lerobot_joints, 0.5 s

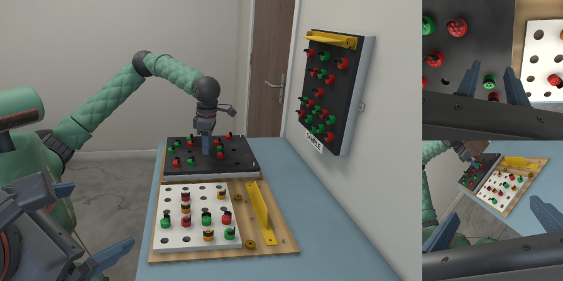R joints 64 101 -24 104 153 -77 -15, 492 -568 310, 43 81 -40, 73 -57 -37, 110. L joints 132 27 -109 100 -54 86 -131, 696 15 121, 1 0 -100, -27 -96 0, 37. Torso joints 271. Base. Camera 617 -887 561, 9 91 -41, 99 -10 1
{"right_j1.pos": 64.3, "right_j2.pos": 100.9, "right_j3.pos": -24.5, "right_j4.pos": 104.0, "right_j5.pos": 153.5, "right_j6.pos": -77.1, "right_j7.pos": -15.3, "right_grip.pos": 100, "left_j1.pos": 131.8, "left_j2.pos": 27.2, "left_j3.pos": -109.4, "left_j4.pos": 99.7, "left_j5.pos": -54.3, "left_j6.pos": 86.0, "left_j7.pos": -130.6, "left_grip.pos": 34, "t1.pos": 270.8, "forward.pos": 0.0, "left.pos": 0.0, "turn_left.pos": 0.0}

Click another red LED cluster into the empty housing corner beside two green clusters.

{"right_j1.pos": 64.3, "right_j2.pos": 100.9, "right_j3.pos": -24.5, "right_j4.pos": 104.1, "right_j5.pos": 153.5, "right_j6.pos": -77.0, "right_j7.pos": -15.3, "right_grip.pos": 100, "left_j1.pos": 129.5, "left_j2.pos": 19.4, "left_j3.pos": -102.8, "left_j4.pos": 100.6, "left_j5.pos": -53.8, "left_j6.pos": 85.0, "left_j7.pos": -142.3, "left_grip.pos": 34, "t1.pos": 271.5, "forward.pos": 0.0, "left.pos": -0.1, "turn_left.pos": 0.0}
